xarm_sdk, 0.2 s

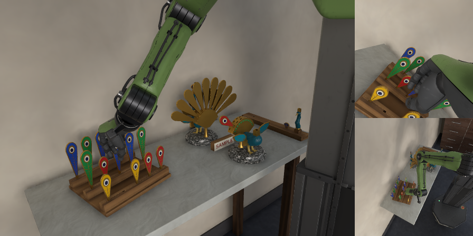R 163 -533 950, -15 -18 -97, 8 -98 17, 17, tips 15 31 124, 24 63 126, 6 63 125, -10 40 66. Base. Camera 512 86 1317, -64 -67 -37, -71 71 -6
arm.set_servo_cartesian([163.4, -533.3, 950.0, 170.0, 9.1, 2.8])
arm.set_gripper_position(150)
arm.move_thumb(14.8, 31.0, 124.1)
arm.move_index(23.8, 62.8, 125.5)
arm.move_middle(6.5, 63.0, 125.5)
arm.move_ring(-9.9, 40.0, 66.0)
base.move(0.0, 0.0, 0.0)

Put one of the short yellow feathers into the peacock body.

arm.set_servo_cartesian([163.7, -532.7, 936.8, 170.0, 9.1, 2.8])
arm.move_thumb(14.6, 31.5, 124.2)
arm.move_middle(6.5, 63.1, 125.5)
arm.move_ring(-9.9, 39.8, 65.5)
base.move(-0.1, 0.0, 0.0)
